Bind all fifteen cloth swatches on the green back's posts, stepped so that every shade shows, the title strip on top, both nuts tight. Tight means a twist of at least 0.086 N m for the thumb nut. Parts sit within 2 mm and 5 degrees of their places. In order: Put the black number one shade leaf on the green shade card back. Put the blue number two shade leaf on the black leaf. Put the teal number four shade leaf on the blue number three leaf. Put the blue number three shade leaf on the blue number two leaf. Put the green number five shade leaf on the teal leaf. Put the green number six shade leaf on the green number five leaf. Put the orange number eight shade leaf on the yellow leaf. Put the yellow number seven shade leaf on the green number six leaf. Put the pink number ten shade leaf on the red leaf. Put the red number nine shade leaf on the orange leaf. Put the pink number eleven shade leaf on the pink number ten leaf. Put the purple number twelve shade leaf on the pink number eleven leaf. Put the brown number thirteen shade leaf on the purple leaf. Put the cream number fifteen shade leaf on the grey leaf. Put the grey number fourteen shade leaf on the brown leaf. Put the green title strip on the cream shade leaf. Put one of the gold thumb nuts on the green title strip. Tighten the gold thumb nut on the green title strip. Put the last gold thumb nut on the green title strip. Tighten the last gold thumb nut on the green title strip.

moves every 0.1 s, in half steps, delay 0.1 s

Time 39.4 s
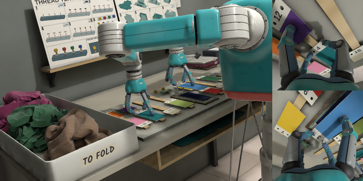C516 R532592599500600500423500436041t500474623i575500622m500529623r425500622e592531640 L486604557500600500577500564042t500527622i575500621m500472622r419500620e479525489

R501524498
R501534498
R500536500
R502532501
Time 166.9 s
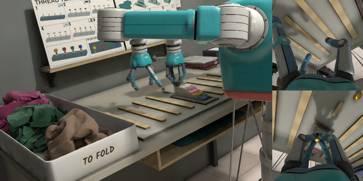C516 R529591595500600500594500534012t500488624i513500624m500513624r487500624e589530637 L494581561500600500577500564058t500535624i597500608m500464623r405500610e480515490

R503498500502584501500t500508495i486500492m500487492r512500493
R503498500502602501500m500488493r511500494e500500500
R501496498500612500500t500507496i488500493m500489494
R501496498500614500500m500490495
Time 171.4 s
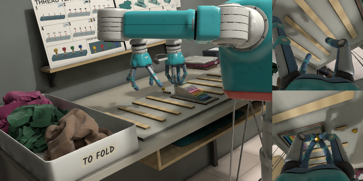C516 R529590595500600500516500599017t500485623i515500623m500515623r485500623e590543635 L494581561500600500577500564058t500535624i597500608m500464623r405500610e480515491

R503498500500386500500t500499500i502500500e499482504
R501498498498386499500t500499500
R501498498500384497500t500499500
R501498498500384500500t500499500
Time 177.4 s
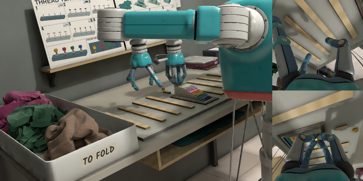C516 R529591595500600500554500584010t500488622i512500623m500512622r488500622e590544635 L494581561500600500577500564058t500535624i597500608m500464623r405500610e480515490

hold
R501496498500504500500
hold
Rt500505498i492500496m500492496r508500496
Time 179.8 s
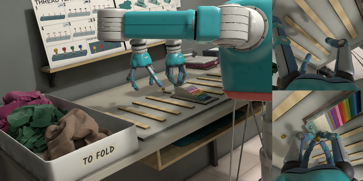C516 R529591595500600499462500407020t500483623i517500623m500517623r483500623e589534637 L494581561500600500577500564058t500535624i597500608m500464623r405500610e480515490

R501498498500384500500
R501498498500386500500
R503498500500386500500
R501496498500384500500
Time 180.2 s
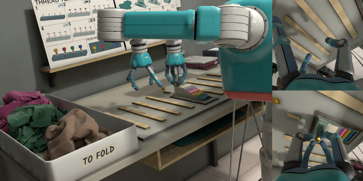C516 R529591595500600500546500411020t500483623i517500623m500517623r483500623e589532637 L494581561500600500577500564058t500535624i597500608m500464623r405500610e480515490

R501496498500386500500
R501496498500386500500
R501498498500386500500
R501498498500384500500e500490500
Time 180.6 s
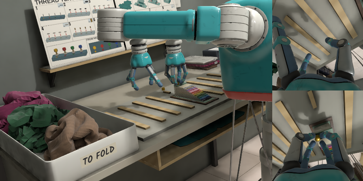C516 R529591595500600500597500477020t500483623i517500623m500517623r483500623e589531637 L494581561500600500577500564058t500535624i597500608m500464623r405500610e480515490

R501496498501384498500
R502496501501394498500
R503498500500432500500
hold
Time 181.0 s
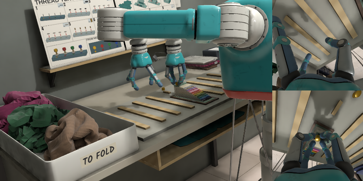C516 R529591595500600500588500547020t500483623i517500623m500517623r483500623e589530637 L494581561500600500577500564058t500535624i597500608m500464623r405500610e480515491

R501496498500496500500
hold
hold
R500498500500504500500t500503500i496500500m500496500r504500500
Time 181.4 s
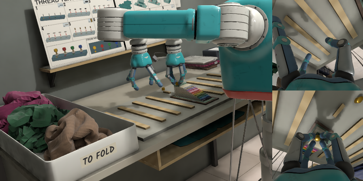C516 R529591595500600500587500549020t500483623i517500623m500517623r483500623e589530637 L494581561500600500577500564058t500535624i597500608m500464623r405500610e480515491

R500498500500506500500t500504500i495500500
R501498498500510500500i495500500m500495500r505500500
R501498498500516500500t500504500i495500500m500495500r505500500
R501498498500536500500t500504500i497500500m500495500r505500500
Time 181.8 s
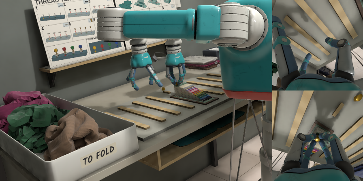C516 R529591595500600500591500542013t500487623i513500624m500513624r487500623e589530637 L494581561500600500577500564058t500535624i597500608m500464623r405500610e480515491

R501498498500558500500t500503499i493500497m500494497r506500497
R503498500502580501500t500509494i483500490m500484490r516500490
R503498500502596501500t500516490i474500482m500475482r524500483e503502503
R501498498499602502500t500517489i474500481m500475482r525500482
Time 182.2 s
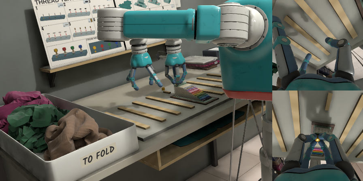C516 R529591595500600500599500487009t500488622i511500623m500511623r489500623e589531637 L494581561500600500577500564058t500535624i597500608m500464623r405500610e480515491

R501496498499604502500
R501496498502604501500
R501496498502604501500e498500499
R501496498500606500500
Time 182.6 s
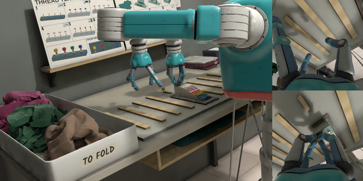C516 R529591595500600500561500421009t500489622i511500623m500511622r489500622e589532637 L494581561500600500577500564058t500535624i597500608m500464623r405500610e480515491

R501496498500604500500
R501496498502604501500
R501496498502604501500
R501496498500606500500e500502500
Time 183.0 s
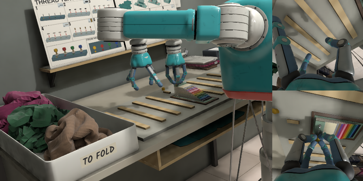C516 R529591595500600500487500401009t500489622i511500623m500511622r489500622e589534637 L494581561500600500577500564058t500535624i597500608m500464623r405500610e480515491

R501496498499606502500
R501496498502606501500
R501496498500604500500
R501496498500604500500
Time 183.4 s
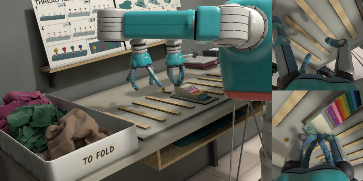C516 R529591595500600500421500439009t500489622i511500623m500511622r489500622e589535637 L494581561500600500577500564058t500535624i597500608m500464623r405500610e480515490

R501496498502606501500
R501496498502604501500
R501496498500602503500e500502500
R501496498500588500500
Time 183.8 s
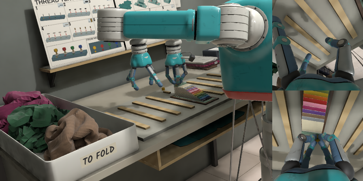C516 R529591595500600500401500512009t500489622i511500622m500511622r489500622e589537636 L494581561500600500577500564058t500535624i597500608m500464623r405500610e480515490

R503496500500576500500
R501496498500570500500
R501496498502570501500
R501496498502568501500
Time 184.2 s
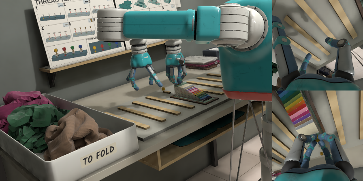C516 R529591595500600500422500562009t500489622i511500622m500511622r489500622e589538636 L494581561500600500577500564058t500535624i597500608m500464623r405500610e480515490

R501496498502568501500
R501496498499568502500
R501496498499568502500
R501496498502568501500
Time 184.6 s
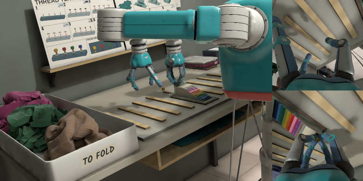C516 R529591595500600499462501592009t500489622i511500622m500511622r489500622e590541636 L494581561500600500577500564058t500535624i597500608m500464623r405500610e480515490

R501496498502566501500
R501496498500550500500
R501496498500532500500e500498500
R501496498500524500500
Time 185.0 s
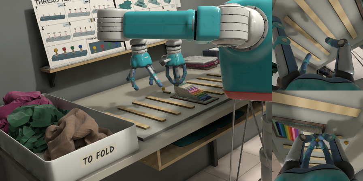C516 R529591595500600500498500600009t500489622i511500622m500511622r489500622e590542636 L494581561500600500577500564058t500535624i597500608m500464623r405500610e480515490

R501496498500524500500
R501496498500524500500
R501496498500522500500
R501496498502522501500
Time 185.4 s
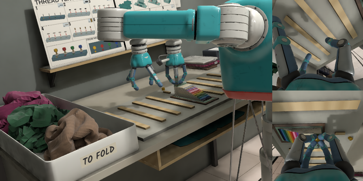C516 R529591595500600500515500599009t500489622i511500622m500511622r489500622e590542636 L494581561500600500577500564058t500535624i597500608m500464623r405500610e480515491

R501496498502524501500
R501496498500524500500
R501496498500522500500
R501496498500522500500
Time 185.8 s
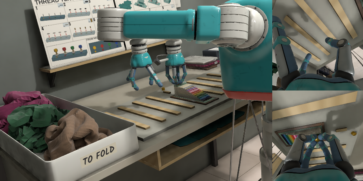C516 R529591595500600500532500595009t500489622i511500622m500511622r488500623e590543635 L494581561500600500577500564058t500535624i597500608m500464623r405500610e480515491

R501496498500492500500t500516489i476499483
hold
hold
hold
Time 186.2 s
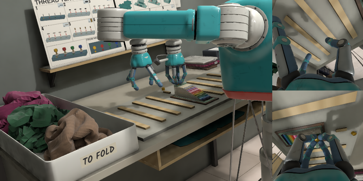C516 R529591595500600500528500596009t500488622i511500622m500511622r488500623e590543635 L494581561500600500577500564058t500535624i597500608m500464623r405500610e480515491

Ri476499484m500477484r525499482
Rt500510494i486500492m500486492r515500491
R501496498500494500500t500501499i499500499m500499499r502500499
R501496498500480500500t500499500i501500500m500501500r499500500
R504496498500458500500t500498500i502500500m500502500r498500500
R503496500500436500500t500497500i502500500m500502500r498500500
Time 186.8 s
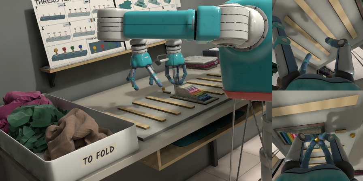C516 R529591595500600500512500599013t500486622i513500623m500513623r486500623e590542635 L494581561500600500577500564058t500535624i597500608m500464623r405500610e480515491

R501496498500414500500t500498500
R501496498500400500500
R501496498500394500500t500501500
R501498498498394499500t500501500i502500500m500502500r498500500e497482503
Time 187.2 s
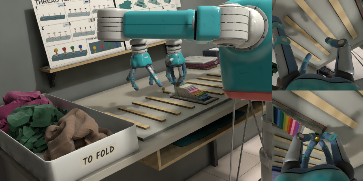C516 R529591595500600500444500583016t500485622i514500623m500514623r485500623e590540636 L494581561500600500577500564058t500535624i597500608m500464623r405500610e480515491

R501498498500396497500
R502496501500414500500t500499500
R503496500500456500500t500498501i502500500m500502500
Rr499500500
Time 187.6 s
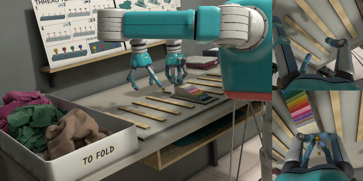C516 R530591595500600500408500538018t500485622i516500623m500516623r483500623e590538637 L494581561500600500577500564058t500535624i597500608m500464623r405500610e480515490

R500498497t500498501
hold
Rt500505500i496500500m500496500r505500500
R500498500502502501500
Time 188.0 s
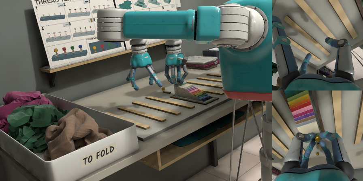C516 R529591595500600500408500538020t500484623i517500623m500517623r483500623e589538636 L494581561500600500577500564058t500535624i597500608m500464623r405500610e480515490

R500498500502506501500t500505500r505500500
R501498498499512502500t500501500i496500500m500496500r505500500
R501498498499524502500t500500499i495500500m500496500
R501498498500542500500i499500500m500496500r501500499
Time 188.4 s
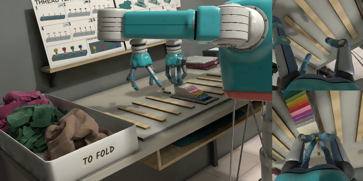C516 R529591595499600500412500547013t500486624i513500624m500513623r487500624e590538636 L494581561500600500577500564058t500535624i597500608m500464623r405500610e480515490

R501498498500554500500t500508497i492500496m500493496r510500495
R501498498500558500500t500515493i482500489m500483490r520500488
R501498498500558500500t500521488i474500481m500476482r528500480
R501498498500558500500i475500482r527500481
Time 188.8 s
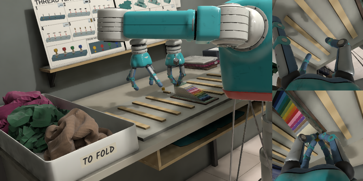C516 R529591595500600500435500576010t500488623i512500623m500511623r489500623e590539636 L494581561500600500577500564058t500535624i597500608m500464623r405500610e480515490

R501496498502560501500
R501496498502560501500m500477484e500500500
R501496498500560500500
R501496498500560500500
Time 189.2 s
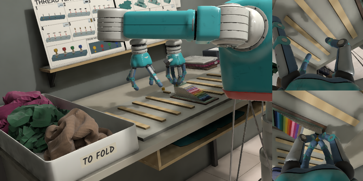C516 R529591595500600500479500598009t500489623i512500623m500511622r490500622e590541636 L494581561500600500577500564058t500535624i597500608m500464623r405500610e480515490

R501496498502550501500r524500483
hold
R500496500500506500500
hold
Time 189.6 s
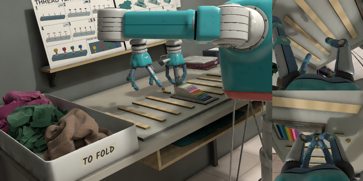C516 R529591595500600500501500600009t500488623i513500623m500510622r490500622e590542636 L494581561500600500577500564058t500535624i597500608m500464623r405500610e480515490

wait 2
Rt500511494i484500491m500487492r514500492
Rt500501499i498500499m500499499r501500499
Rt500499500i501500500m500501500r499500500
R501498498t500498500i502500500m500503500r498500500
Rt500497500i503500500m500503500r497500500
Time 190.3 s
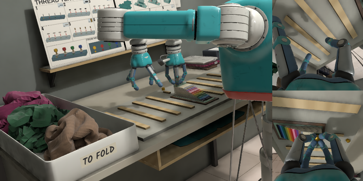C516 R529591595500600500501500600013t500486624i514500623m500512622r488500623e590542636 L494581561500600500577500564058t500535624i597500608m500464623r405500610e480515490

Rt500494500i506500500m500506500r494500500
Ri504500500m500506501r492500500
Ri503500500r494500500
Rr497500500
